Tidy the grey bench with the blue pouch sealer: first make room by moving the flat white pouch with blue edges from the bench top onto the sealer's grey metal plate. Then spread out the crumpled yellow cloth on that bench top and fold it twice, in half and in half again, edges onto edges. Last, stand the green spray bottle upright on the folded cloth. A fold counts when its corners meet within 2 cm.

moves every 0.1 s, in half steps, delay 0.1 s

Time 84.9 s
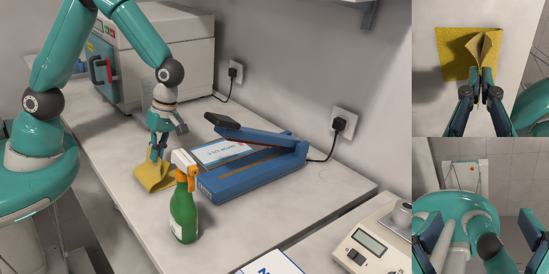C530 R353556356500600500417500445096e294518391 L474628443478596485420473446002e437529475

L542534531484500522500
L533528525487500517500
L522520516492500513500
L510510507
L504502502498500501500
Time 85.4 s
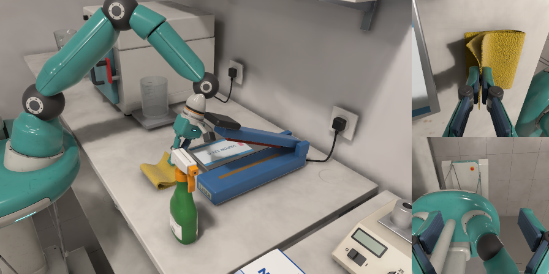C530 R353556356500600500417500445096e294518391 L483636450461589474426454451002e450540476

hold
hold
hold
L493496497500500503500
L488496494496500505500
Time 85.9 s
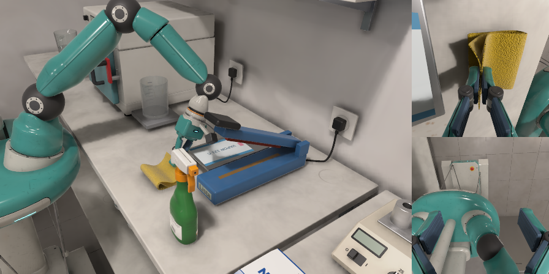C530 R353556356500600500417500445096e294518391 L483636450461588474427453451002e450540476

L486496491496500505500
L486496491496500505500
L486496491496500505500
L488498494496500505500
L494498495
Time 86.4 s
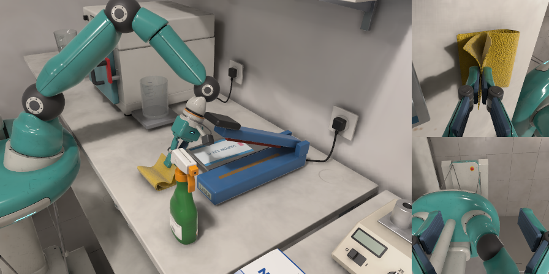C530 R353556356500600500417500445096e294518391 L479636447457585471429448453002e450540476

L499498498498500501500
hold
hold
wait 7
L501496502500500500511
L501494502500500500522
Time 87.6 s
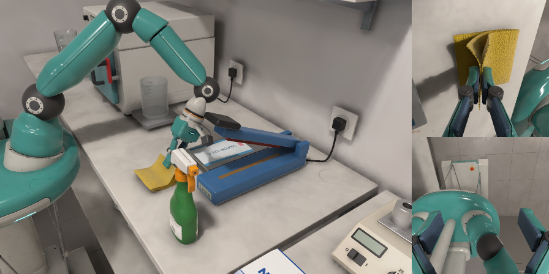C530 R353556356500600500417500445096e294518391 L480636447457585471429448453006e451540476

L502492503502500499500
L502488503505500494518
L502482503509500486500
L505476504515500479504
L505472504519500474500
